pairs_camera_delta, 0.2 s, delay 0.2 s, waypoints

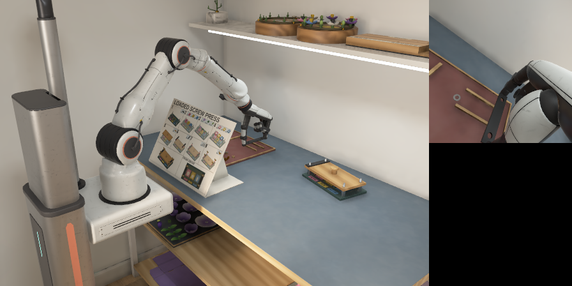R 188 -20 1962, 2 92 39, 81 -24 53, 71, tips 21 3 177, 22 129 178, 9 62 95, -14 58 85, -30 58 76. Base. Camera 799, -1 -92 -38

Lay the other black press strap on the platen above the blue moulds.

position x=+42 y=-24 z=-70 rotation rx=+0.5 ry=-0.1 rz=+0.2 grip=-15 thumb thumb_x=+1 thumb_y=+11 thumb_z=+1 index index_x=+0 index_y=-11 index_z=+1 middle middle_x=+0 middle_y=+1 middle_z=-5 ring ring_x=+0 ring_y=+1 ring_z=-4 little little_x=+0 little_y=+1 little_z=-5 | base forward=+0 left=+0 turn_left=+0.0
